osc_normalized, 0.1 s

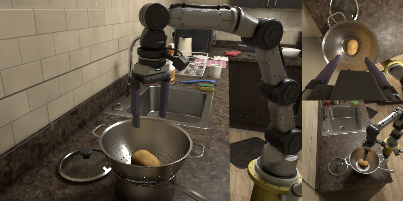R 384 259 231, 0 0 -100, -50 -86 0, 80. Camera 233 782 491, 26 -89 -37, -96 -29 3

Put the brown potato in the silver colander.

[-0.074, -0.053, 0.055, 0.000, 0.000, 0.000, -1.00]
